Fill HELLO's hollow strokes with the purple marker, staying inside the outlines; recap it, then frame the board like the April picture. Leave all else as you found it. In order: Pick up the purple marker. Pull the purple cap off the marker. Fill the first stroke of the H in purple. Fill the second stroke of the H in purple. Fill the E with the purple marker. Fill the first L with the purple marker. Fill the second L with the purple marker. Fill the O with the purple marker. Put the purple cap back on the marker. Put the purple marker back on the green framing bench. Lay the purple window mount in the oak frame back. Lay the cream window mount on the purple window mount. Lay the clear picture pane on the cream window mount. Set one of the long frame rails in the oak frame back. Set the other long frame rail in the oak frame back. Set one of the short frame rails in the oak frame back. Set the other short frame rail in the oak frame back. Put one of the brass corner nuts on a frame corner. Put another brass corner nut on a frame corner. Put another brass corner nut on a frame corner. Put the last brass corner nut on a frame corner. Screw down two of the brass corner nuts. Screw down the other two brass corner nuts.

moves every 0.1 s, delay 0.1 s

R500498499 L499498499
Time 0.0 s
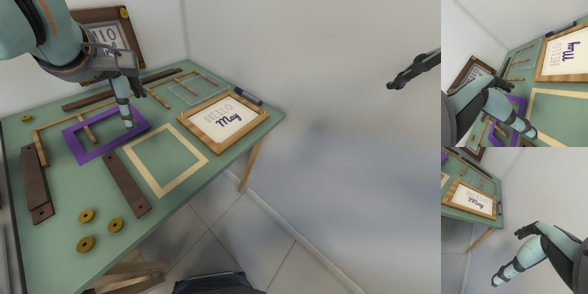C552 R569526292500600500489500599081t513490603i518589604m503590605e627521238 L457547311500600500511500401081t513510603i518411604m503410605e391523264 E493529

R500496498 L500496498
R500491497501500500500e500491497 L500490497501500500500e500487495
R500484496e500482492 L500484497e500476490
R500478495e500473489 L500478496e501472489
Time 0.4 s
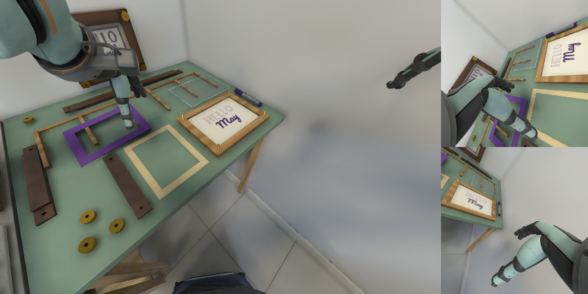C551 R569526293500600501489499599081t513490603i518589604m503590605e627521238 L457547312500600501511501401081t513510603i518411604m503410605e391521263 E493529

R500476496e499468488 L499475497e502471489
R500473498501500500500e499464486 L499473499e503470490
R500474499e499463485 L500474499501500500500e504472491
R499477499e498463485 L500477499e503474491
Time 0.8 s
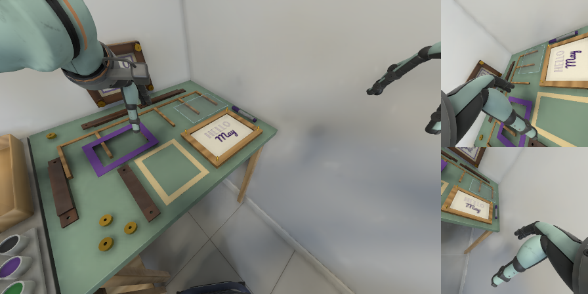C547 R568529301500600501489499599081t513490603i518589604m503590605e625521241 L456550320500600501511501401081t513510603i518411604m503410605e391521266 E493529

R499479499e498465485 L499479499e503477492
R500479499e498466486 L499479499e503478493
R500478499e497464485 L499478499e504477493
R500480499e497464485 L500480499e504478494
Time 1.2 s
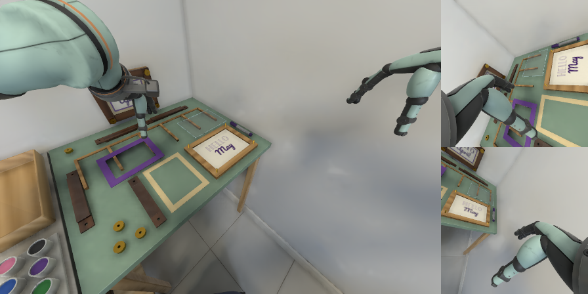C544 R567532308500600501489499599081t513490603i518589604m503590605e624518242 L455554327500600501511501401081t513510603i518411604m503410605e392523270 E493529

R500480498e496464485 L500481499e504479494
R500479499e494462485 L499479500e504479494
R500480499e494463487 L499480500e503480495
R499479499e493461487 L499480499e504479495
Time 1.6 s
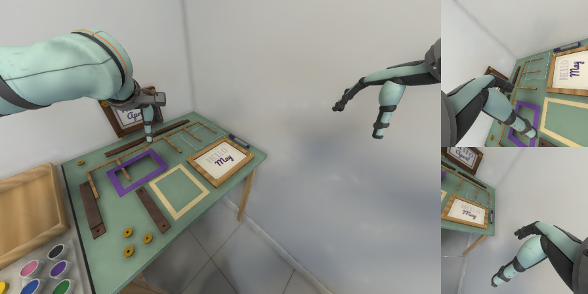C541 R567536315500600501489499599081t513490603i518589604m503590605e621514242 L455557335500600501511501401081t513510603i518411604m503410605e393525274 E493529

R499478499500500500500e491459487 L499479499e504478495
R500479499e490461488 L499479499500500500500e504478495
R500480500e491464490 L499481500e504480496
R500480500500500500500e491465491 L500481500e504481496
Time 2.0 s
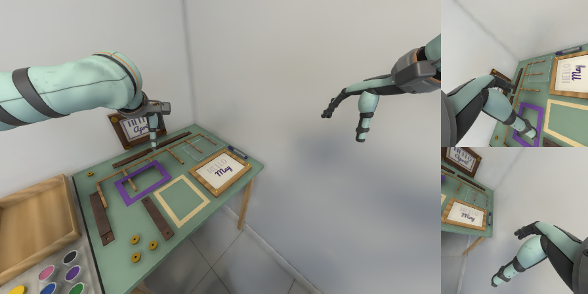C537 R566539323500600501489499599081t513490603i518589604m503590605e616511244 L454561342500600501511501401081t513510603i518411604m503410605e393528278 E493529

R500481500e490465492 L500481500499500499500e504480496
R499484500e491468494 L499485499e503482497
R499489500500500500500e493473496 L499489500500500500500e503486498
Re495483498
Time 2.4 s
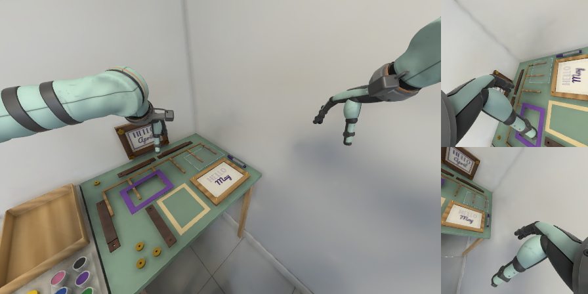C535 R565543328500600500489500599081t513490603i518589604m503590605e612506245 L453564346500600500511500401081t513510603i518411604m503410605e394529281 E493529

hold
L499499500
hold
hold
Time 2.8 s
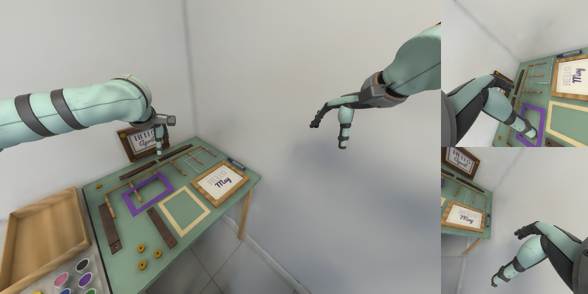C535 R565544328500600500489500599081t513490603i518589604m503590605e612505245 L453566347500600500511500401081t513510603i518411604m503410605e394529281 E493529

hold
R499497498500500501500
R497498498500502504500
R495500498499504508500
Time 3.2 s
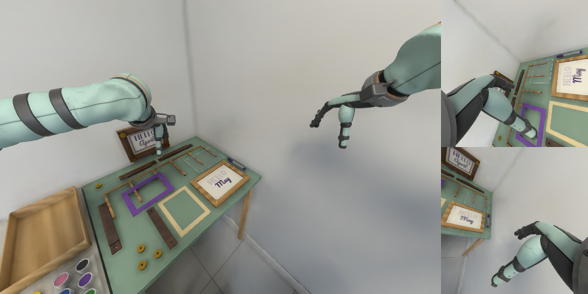C535 R565544328497600500490500600081t513490603i518589604m503590605e612506245 L453566347500600500511500401081t513510603i518411604m503410605e394529281 E493529

R492501498498506514500e503505500
R489501499497508520500e505506499
R486501498495511525500e508510500
R483499498493513531500e510513501
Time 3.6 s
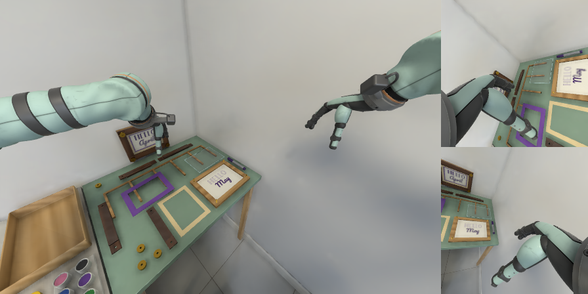C535 R559545328469595497502504600081t513490603i518589604m503590605e615509245 L453565347500600500511500401081t513510603i518411604m503410605e394529281 E493529

R481497499491515536500e512516502
R480494500487518541500e513518503
R480490502483519545500e513520504
R481487504479521549500e513524505
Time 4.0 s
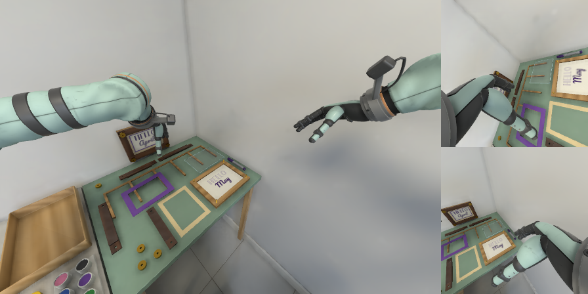C535 R547541330414550498519535592081t513490603i518589604m503590605e621517246 L453565347500600500511500401081t513510603i518411604m503410605e394529281 E493529

R484484507474522553500e513527507
R488483510469521556500e512529509
R493484513463520558500e511530511
R498489517457519561500
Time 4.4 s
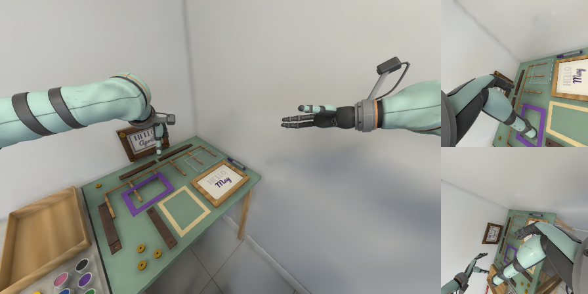C535 R543533335404481519497578563081t513490603i518589604m503590605e626529249 L453565347500600500511500401081t513510603i518411604m503410605e394529281 E493529

R501496520453518562500
R503506523449516562500
R502517524445514562500
R498529522443512561500
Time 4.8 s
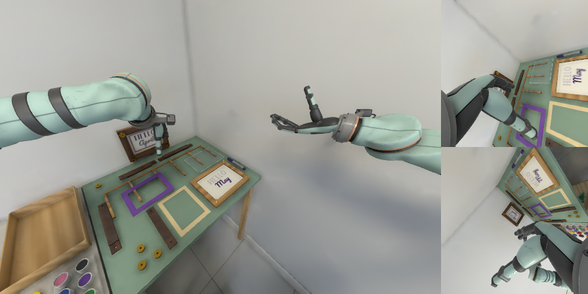C535 R546535347457446572428569509081t513490603i518589604m503590605e628544257 L453565347500600500511500401081t513510603i518411604m503410605e394529281 E493529

R493540518441510559500e494533524
R485550511440510557500e491532525
R477556503440510554500e488530526
R471561495440511550500e486528526
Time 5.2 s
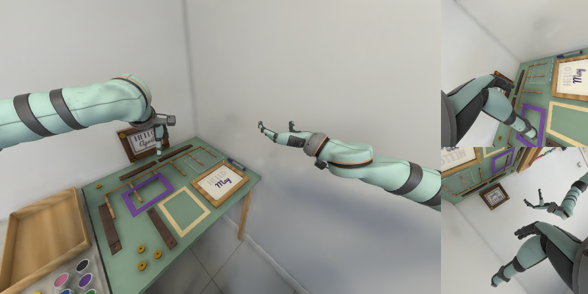C535 R541559354495511599401484497081t513490603i518589604m503590605e624559268 L453565347500600500511500401081t513510603i518411604m503410605e394529281 E493529

R467560486441513544500e484524525
R466559478443515537500e482523524
R469556472447518530500e480521523
R475552469452521522500e480519521
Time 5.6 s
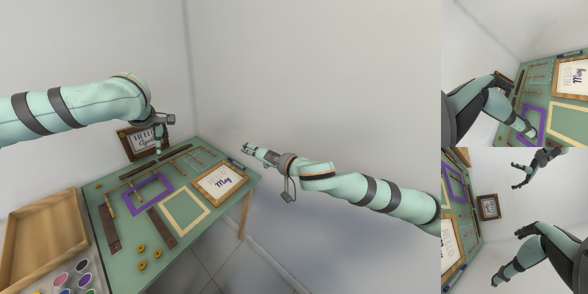C535 R525591343486584553434452558081t513490603i518589604m503590605e617570278 L453565347500600500511500401081t513510603i518411604m503410605e394529281 E493529

R482547469459523514500e479517519
R490541471466524507500e480515517
R497534475473524502500
R502526479480522499500
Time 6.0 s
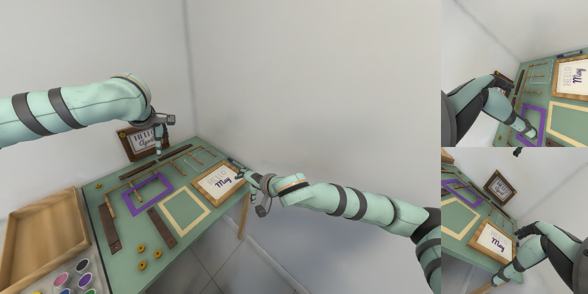C535 R521609330488598513465483592081t513490603i518589604m503590605e608577285 L453565347500600500511500401081t513510603i518411604m503410605e394529281 E493529

R505520482486519497500
R505515485490517495500
R505511488494514495500
R504508490496511495500e489508505
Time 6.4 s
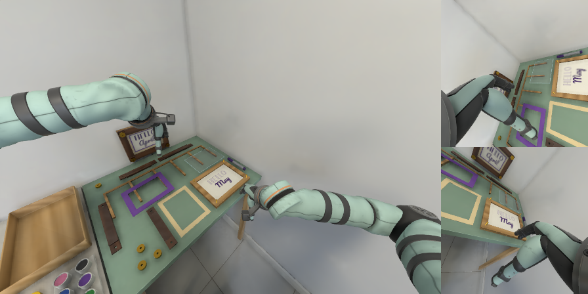C535 R524616324495600502488497599081t513490603i518589604m503590605e603581289 L453565347500600500511500401081t513510603i518411604m503410605e394529281 E493529

R503506492497509496500e490508504
R503503494499507497500e493505504
R502501496500505498500e495503503
R501500497499503498500e496502502
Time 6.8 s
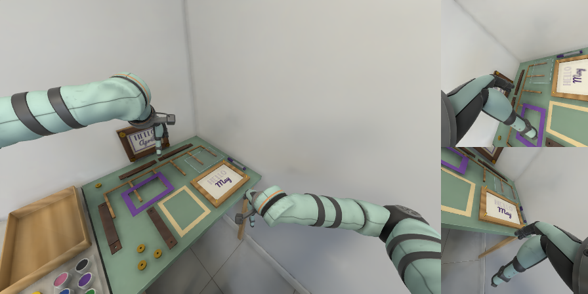C535 R525618322499600500497500600081t513490603i518589604m503590605e600583290 L453565347500600500511500401081t513510603i518411604m503410605e394529280 E493529

hold
L500499498
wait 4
R500498498
R500497498
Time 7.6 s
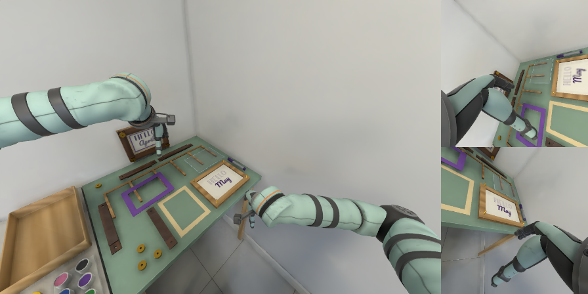C535 R525618321500600499498501600081t513490603i518589604m503590605e600583290 L453565347500600500511500401081t513510603i518411604m503410605e394529280 E493529

hold
hold
hold
E509512
E527538
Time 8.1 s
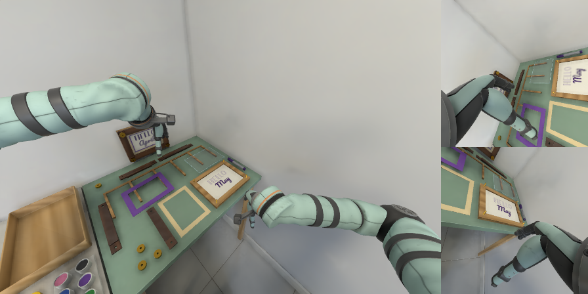C536 R526618321500600499498501600081t513490603i518589604m503590605e600583290 L454565347500600500510500401081t513510603i518411604m503410605e395529281 E494530

E548567
E560584
E557579
E539555
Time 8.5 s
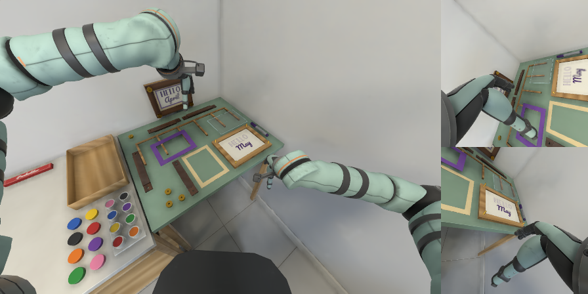C554 R546611317500600499520501598081t513490603i518589604m503590605e611577270 L481559358500600500489500401081t513510603i518411604m503410605e409523306 E506548

hold
hold
hold
hold
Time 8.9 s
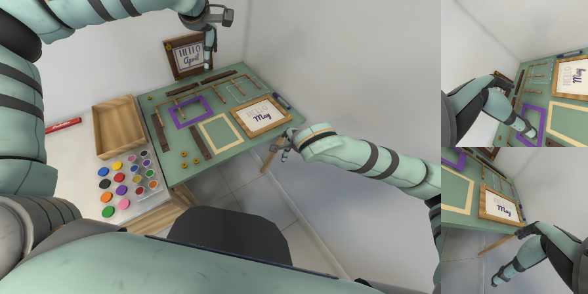C559 R551610315500600499526501596081t513490603i518589604m503590605e614575264 L490557360500600500482500402081t513510603i518411604m503410605e414521314 E510553

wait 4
B501499501
B501498502
B502497502
B502497503
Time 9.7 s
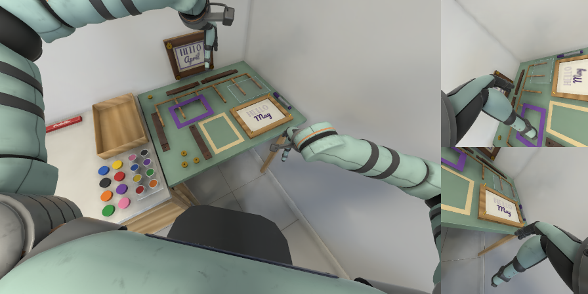C559 R552610315500600499526500596081t513490603i518589604m503590605e614575264 L490557360500600500482500402081t513510603i518411604m503410605e415521314 E510553

B503496504
B503495504
B504495505
B504494505
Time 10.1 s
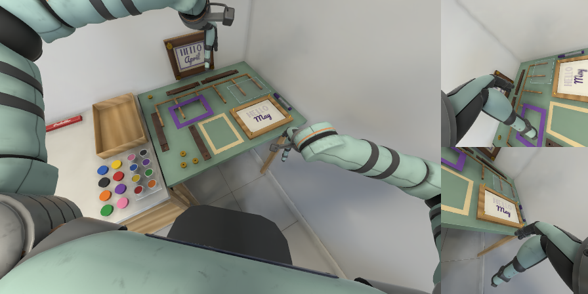C559 R552610315500600499526500596081t513490603i518589604m503590605e614575264 L490557360500600500482500402081t513510603i518411604m503410605e414521314 E510553

B504493506
B505493506
B505493507
B505493507
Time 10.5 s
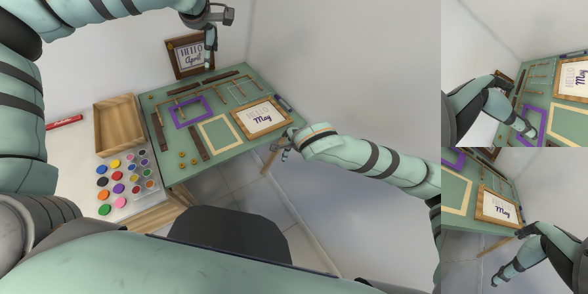C559 R551610315500600499526501596081t513490603i518589604m503590605e614575263 L490557360500600500482500402081t513510603i518411604m503410605e414521314 E510553

B506492507
B506491507
B506491508
B506492508
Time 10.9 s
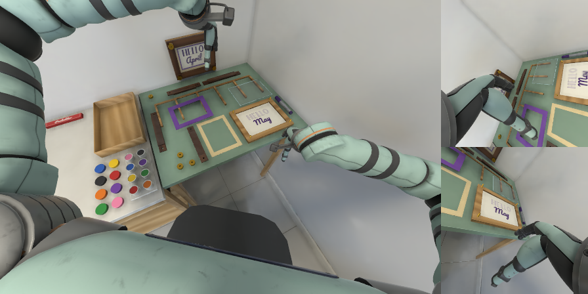C559 R552610315500600499526501596081t513490603i518589604m503590605e614575264 L490557360500600500482500402081t513510603i518411604m503410605e414521314 E510553

B506492508
B506491508
B506491508
B506491508
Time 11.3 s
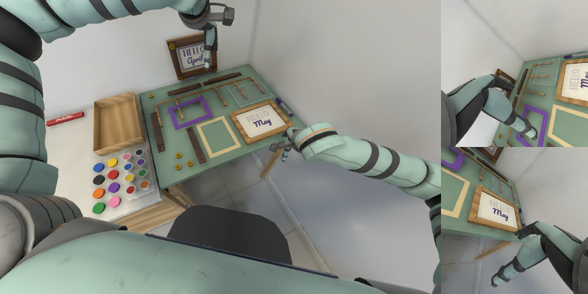C559 R552610315500600499526500596081t513490603i518589604m503590605e614575264 L490557360500600500482500402081t513510603i518411604m503410605e415521314 E510553

B506492507
B505492507
R499498499 B505492507
B505493507
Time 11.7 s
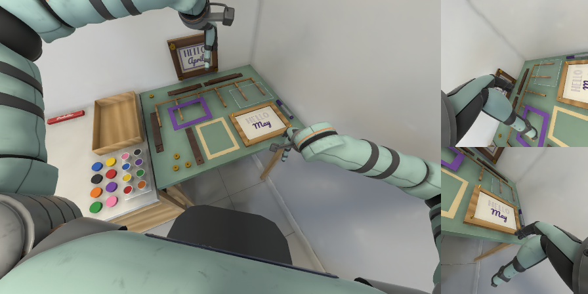C559 R551610315500600499526501596081t513490603i518589604m503590605e614575264 L490557360500600500482500402081t513510603i518411604m503410605e414521313 E510553

B505493506
B504493506
B504494506
B504495505
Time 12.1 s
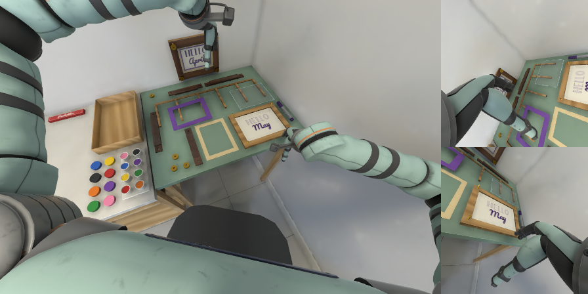C559 R551610315500600499526501596081t513490603i518589604m503590605e614575264 L490557360500600500482500402081t513510603i518411604m503410605e414521314 E510553

B503496504
B503496503
B502497503
B502497502
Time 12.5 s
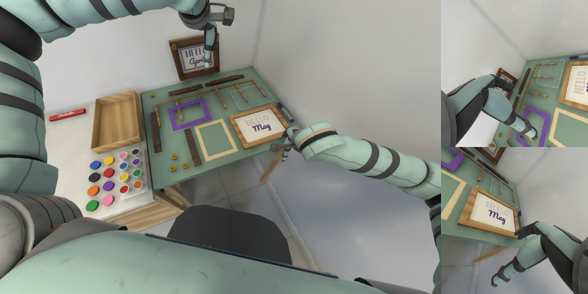C559 R551610315500600499526501596081t513490603i518589604m503590605e614575264 L490557360500600500482500402081t513510603i518411604m503410605e414521313 E510553

B501498502
hold
hold
hold
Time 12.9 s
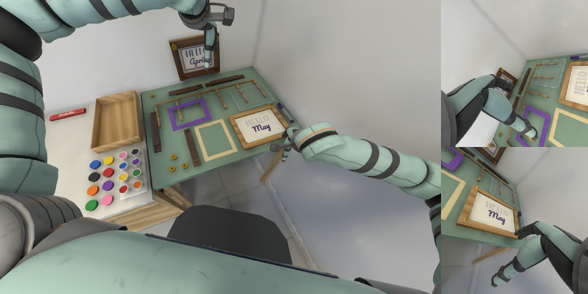C559 R551610315500600499526501596081t513490603i518589604m503590605e614575264 L490557360500600500482500402081t513510603i518411604m503410605e414521314 E510553

hold
hold
hold
hold
hold
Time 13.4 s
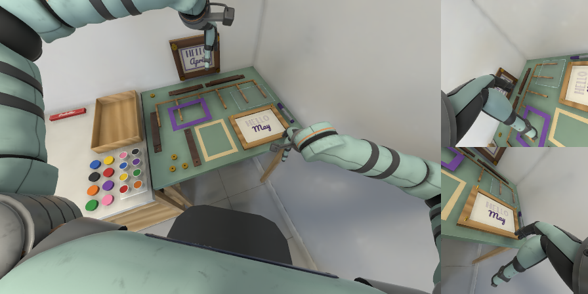C559 R551610315500600499526501596081t513490603i518589604m503590605e614575264 L490557360500600500482500402081t513510603i518411604m503410605e414521314 E510553

hold
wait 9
Re497508498
Re490529491
R499499499e481546485
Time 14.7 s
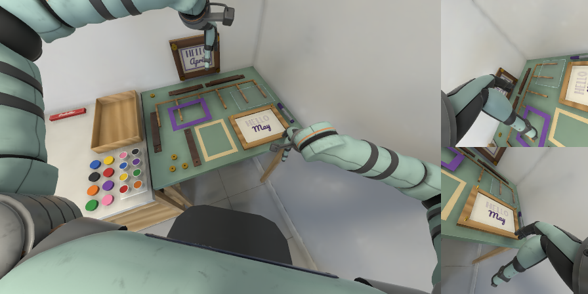C559 R551609315500600499526501596081t513490603i518589604m503590605e612580262 L490557360500600500482500402081t513510603i518411604m503410605e414521314 E510553

Re472551482
Re465551482
Re459548482
Re453544482
